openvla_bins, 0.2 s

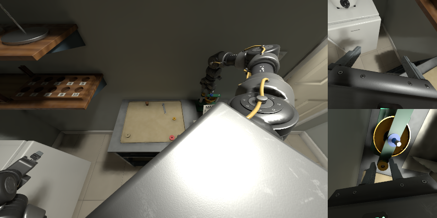R 323 -125 879, 0 59 81, 54 68 -50, 35. L -547 225 421, -61 10 79, 54 -68 50, 110. Base. Head -41 54. Camera 810, 0 -59 -81

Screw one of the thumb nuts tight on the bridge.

128 128 128 127 116 111 81 128 128 128 128 128 128 255 128 128 128 128 128
